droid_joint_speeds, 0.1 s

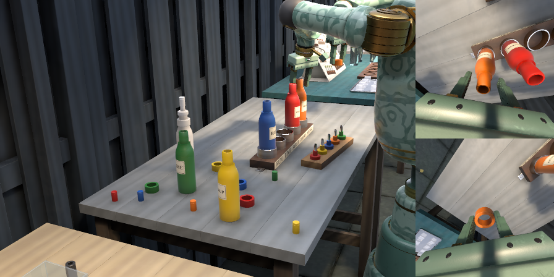R joints 110 48 -112 90 -111 90 -155, 532 -300 244, 12 -2 -99, 20 98 1, 41. L joints 103 -1 -113 70 118 -77 82, 527 -49 191, 20 -5 -98, 19 98 -1, 58. Torso joints 418. Base. Camera -559 1363 593, 71 -62 -32, -67 -74 -5

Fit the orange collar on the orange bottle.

[0.00, -0.02, 0.01, 0.00, 0.00, 0.01, 0.02, 0.72, 0.05, 0.01, 0.03, 0.01, 0.05, -0.05, 0.00, 0.48, 0.000, 0.000, 0.000, 0.00]
